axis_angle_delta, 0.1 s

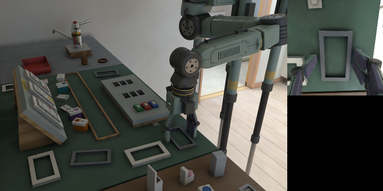R 529 373 21, 0 -1 -100, -100 5 0, 75. Base. Camera 946 974 540, -38 -80 -47, -90 43 0

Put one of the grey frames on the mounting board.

position: -0.1 0.1 -0.1; rotation: 0.54 -0.82 -0.19 0.1; gripper: 5.1
base: 0.0 0.0 0.0
